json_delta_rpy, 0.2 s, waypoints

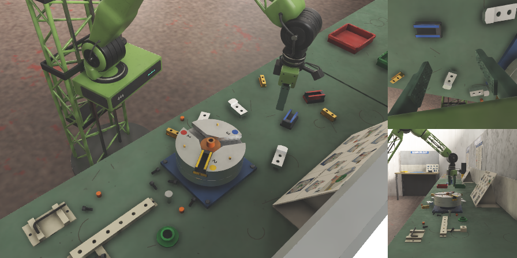R 812 23 140, 0 0 -100, 25 -97 0, 78. Base. Camera 1010 -822 838, -36 59 -72, 84 54 2

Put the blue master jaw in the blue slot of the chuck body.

{"arm": {"position": {"x": 7.5, "y": 15.4, "z": -18.9}, "rotation": {"roll": 0.0, "pitch": 0.0, "yaw": -3.4}, "grip": 0.78}, "base": {"forward": -0.1, "left": 0.0, "turn_left": 0.0}}
